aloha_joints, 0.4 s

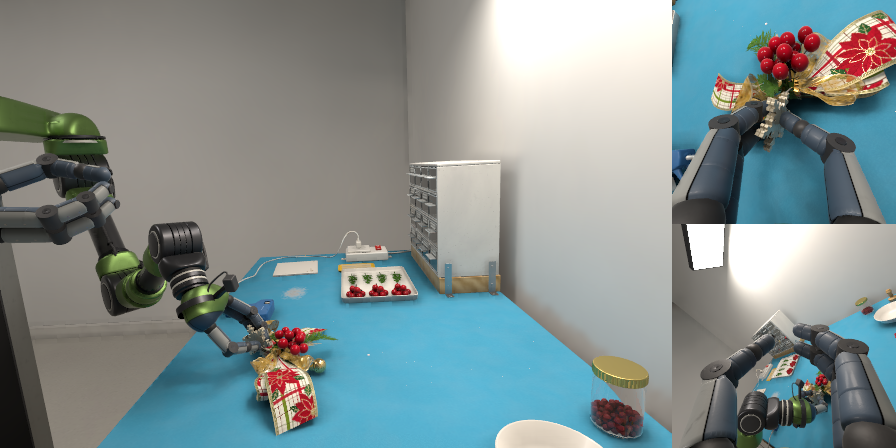R joints 48 25 116 -55 80 -98, 539 -396 352, 87 48 11, 43 -64 -63, 20, tips 0 -19 146, 12 18 146, -12 18 147. L joints -41 35 88 5 -85 103, 634 -179 49, 66 15 -73, -16 -93 -34, 0, tips 0 3 141, 12 -13 148, -12 -13 148. Torso joints 425. Camera 808 -790 364, -3 99 -17, 100 2 -6
[-0.724, 0.613, 1.537, 0.092, -1.479, 1.793, 0.00, 0.000, 0.003, 0.141, 0.012, -0.013, 0.148, -0.012, -0.013, 0.148, 0.839, 0.435, 2.022, -0.964, 1.395, -1.717, 0.16, 0.000, -0.019, 0.146, 0.012, 0.018, 0.146, -0.012, 0.018, 0.147, 0.425]

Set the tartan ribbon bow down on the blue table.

[-0.752, 0.560, 1.634, 0.074, -1.519, 1.820, 0.00, 0.000, -0.021, 0.126, 0.012, 0.016, 0.132, -0.012, 0.016, 0.132, 0.839, 0.435, 2.022, -0.964, 1.395, -1.716, 0.16, 0.000, -0.020, 0.145, 0.012, 0.018, 0.146, -0.012, 0.018, 0.147, 0.425]
